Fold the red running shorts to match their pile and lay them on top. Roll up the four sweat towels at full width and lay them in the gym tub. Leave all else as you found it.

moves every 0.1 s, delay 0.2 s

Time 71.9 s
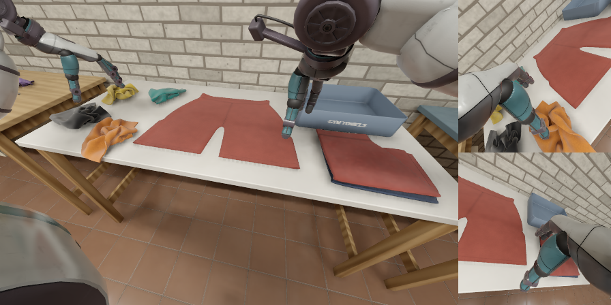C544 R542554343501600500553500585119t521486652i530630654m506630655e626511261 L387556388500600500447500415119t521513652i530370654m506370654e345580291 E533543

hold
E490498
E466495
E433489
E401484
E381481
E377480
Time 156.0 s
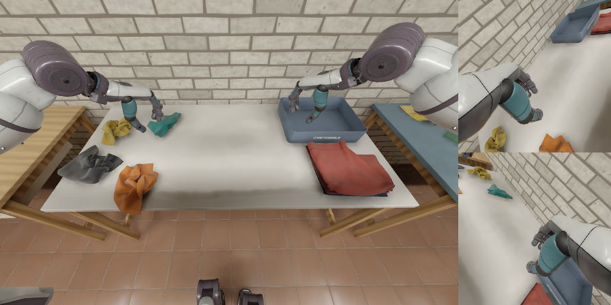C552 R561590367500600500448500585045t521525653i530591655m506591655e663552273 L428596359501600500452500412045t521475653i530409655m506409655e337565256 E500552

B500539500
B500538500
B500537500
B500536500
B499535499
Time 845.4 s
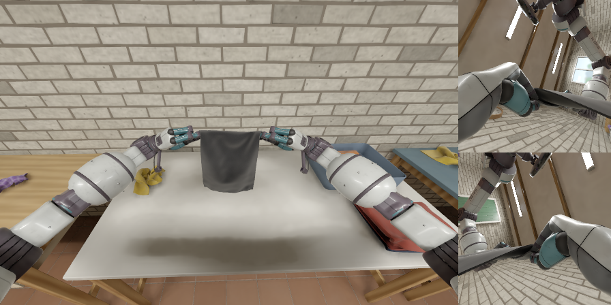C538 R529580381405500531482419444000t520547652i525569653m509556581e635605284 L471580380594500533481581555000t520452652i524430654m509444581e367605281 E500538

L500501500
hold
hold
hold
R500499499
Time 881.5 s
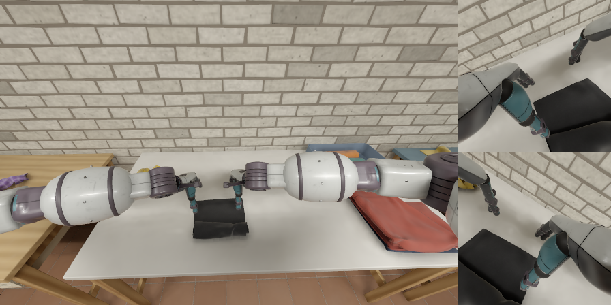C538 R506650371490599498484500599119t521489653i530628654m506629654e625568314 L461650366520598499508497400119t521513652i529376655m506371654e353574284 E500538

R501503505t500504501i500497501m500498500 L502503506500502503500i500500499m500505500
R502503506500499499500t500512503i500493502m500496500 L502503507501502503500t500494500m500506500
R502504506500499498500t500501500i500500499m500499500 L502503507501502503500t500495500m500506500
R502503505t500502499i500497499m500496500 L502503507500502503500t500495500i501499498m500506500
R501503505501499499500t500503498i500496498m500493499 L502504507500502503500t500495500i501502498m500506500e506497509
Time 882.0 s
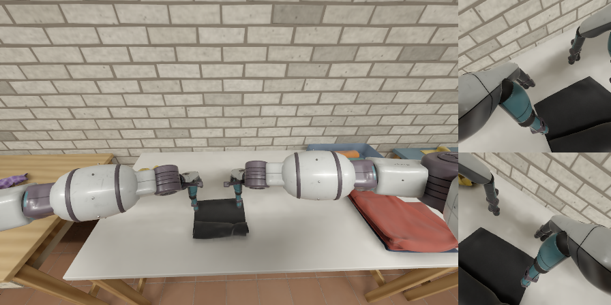C538 R507651373492600498483501598106t521497655i530621656m506624655e624568315 L462651368515599498505498400105t521505653i529382657m506378654e355574286 E500538

R501505505501499498500t500507499i500492499m500490499 L502505506500502504500t500495500i501492497m500506500
R501505505500499498500i500491500m500490500 L502504506501503504500t500495500i500490498m500506500
R501505505500499498500t500503499i500490500m500490501 L502505506501503504500t500493500i500491499m500507500
R501505504500499498500t500506499i500494500m500495500 L501506505500502504500t500495500
R500506503500498498500t500509500i500494500m500494500 L501506504500502504500t500493500m500507500
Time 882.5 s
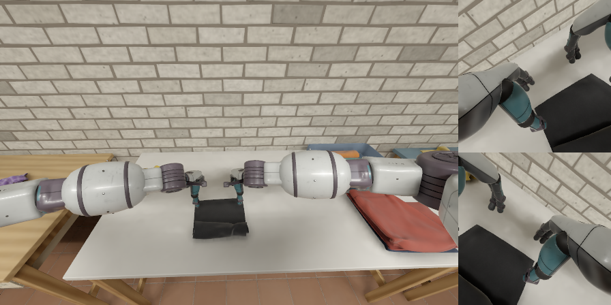C538 R508654376496600498481501598089t521502653i530612655m506613654e622568316 L462653372509600498500498400096t521497653i530373654m506387654e358574291 E500538

R500506503500498498500t500511500i500494500m500495500 L502506504501503504500t500492500m500508500
R501507502500499498500t500511500i500492500m500492500 L502507503501503504500t500490500m500510500
R501508501t500511500i500495500m500491500e496500503 L501508501500503503500t500490500m500511500
R500508500500499499500t500510500i500495500m500489500 L500508500500502502500t500491500m500510500
R500507500t500502500i500495500m500495500 L500508500t500492500m500505500
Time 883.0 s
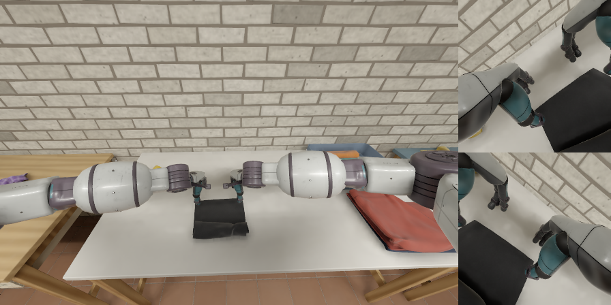C538 R508657377500600498478502598062t521518653i530600655m506601654e620568317 L463657374501600498495498400076t522483653i530372654m506401654e362575295 E500538

R500507500t500502500i500495500m500495500 L500508500t500493500m500505500
R500508500t500502500i500495500m500495500 L500507500t500502500i500506501m500501500
R500508501t500503500i500495500 L500507500t500494498i500512502m500504499
R500508500t500504500i500495500m500495500 L500508500t500502500i500504500m500502500
R499507500t500504500i500495500m500496500 L500508500t500498500i500503499m500504500
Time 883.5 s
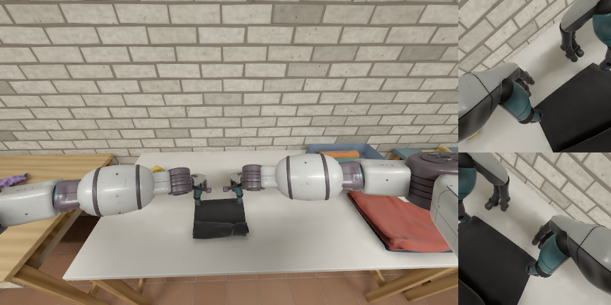C538 R508661378500600498478502597048t521523653i530592655m506590654e619570317 L463661374500600498494498400062t522476653i530378655m506409654e362577295 E500538

R499506500t500504500i500495500m500496500 L500506500i500504499m500504501
R500504500t500504500i500496500 L500504500t500495500i500508500m500504500e502499502
R500504500t500501500i500499500m500499500 L501503499t500499500i500510500
Rt500509498i500494499m500497499 L501502500t500499500i500510500m500501500
Rt500501500i500499500m499500500 Lt500499500i500511500
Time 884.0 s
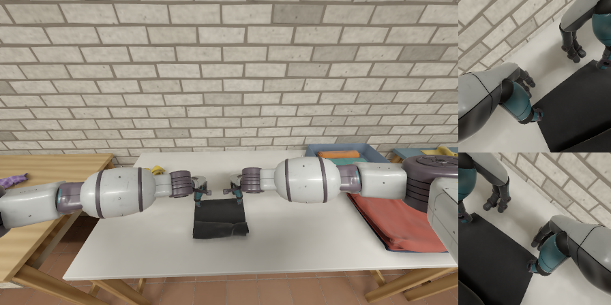C538 R508664378500600498478502597037t522528653i530586655m506586654e619572317 L463664374500600498495498400052t522473653i530386655m506414654e363578295 E500538

Rt500503500i500498500m500499500 Li500511500
Rt500498501i500502501m500501501 Lt500498500i500511500
Lt500498500i500511500
Lt500497500i500511500
Lt500499500i500501500m500501500
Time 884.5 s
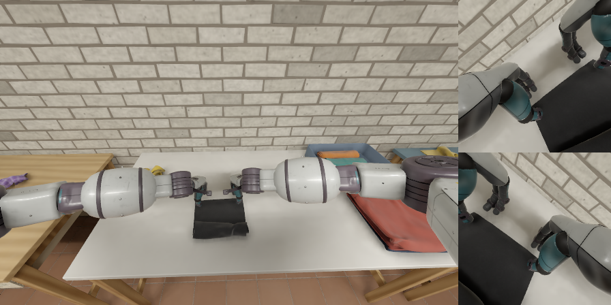C538 R508665378500600498478502597033t521531653i530584655m506585655e618572317 L463665374500600498494498400042t522472653i530404655m506415654e363578295 E500538

Lt500490498i500504499m500504499
Lt499500500i500502500m499500500
R500502500 L500502500t500501500i500504500m500499500
R500504500 L500504500t500504501i500503501
R500505500 L500505500t501492498i500504499m500502499
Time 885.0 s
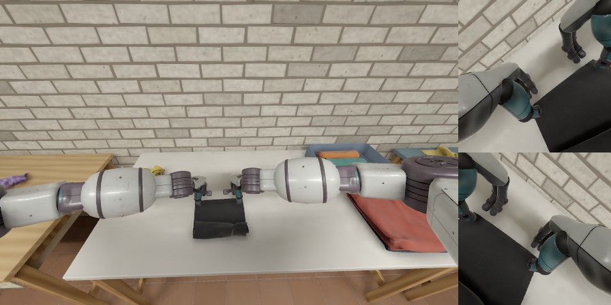C538 R508665378500600498478502597034t521531653i530585655m506585655e618572317 L463665374500600498494498400032t521467652i530412654m506416654e363578295 E500538

R500505500 L499504501t500501500i500501500m500499500
R500505500 L499504501
R500505500 L500505500i500499501m500499501
R500505500e498500501 L500505500t500502501
R500505500 L500505500
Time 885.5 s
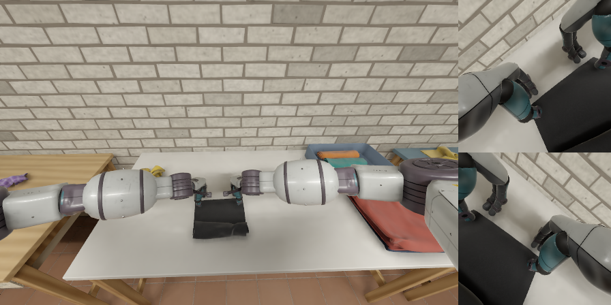C538 R508667378500600498478502597034t521531653i530585655m506585655e618574317 L463667374500600498494498400033t521468653i530415654m506415654e364579295 E500538

R500504500501500500500 L499504501
R500505500 L499505500
R501503500
R500500500 L500500500
R500500500
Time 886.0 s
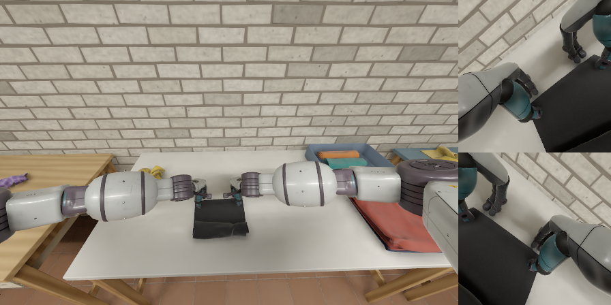C538 R508670378500600499478501597034t521531653i530585655m506585655e617575317 L462670375500600498494498400034t521469653i530415655m506415655e364581295 E500538

hold
L500500500
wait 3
R501502500t499499500 L500502500
L500503500
R500502500 L500504500
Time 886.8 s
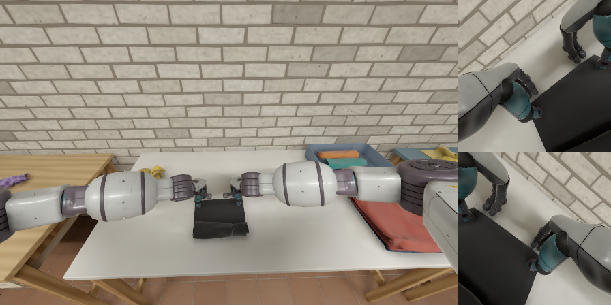C538 R508670378500600499478501597034t522531653i530585655m506585655e617575317 L462670374500600498494498400034t521469653i530415655m506415655e364581295 E500538

R500503501t500501500i500497499m500497499 Lt500498500i500503500m500502500
R500503501t500502499m500498499 Lt500497499i500503499
Rt501510498i500492498m500496499 Lt501488498i500508498m500504499
Rt500502500i500499500m500499500 Lt502480495i500513497m500506498
R500503501t501505500i500498500m500499500 Lt502478494i500513496m500507497
